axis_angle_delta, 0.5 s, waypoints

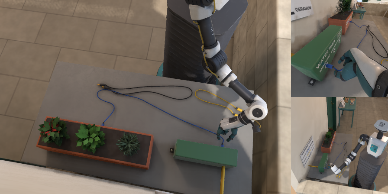R 464 -459 874, 28 -47 -84, -86 -51 0, 16, tips 15 25 124, 15 68 125, 6 43 74, -10 41 66, -21 39 59. Base. Camera 351 -862 2075, -26 24 -93, 75 66 -4

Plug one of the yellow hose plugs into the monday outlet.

position: -2.2 3.5 3.5; rotation: -0.35 0.73 -0.59 0.1; gripper: 1.5; thumb: 0.0 0.0 0.0; index: 0.0 0.0 0.0; middle: 0.0 0.0 0.0; ring: 0.0 -0.1 0.0; little: 0.0 0.0 0.0
base: 0.0 0.0 0.0
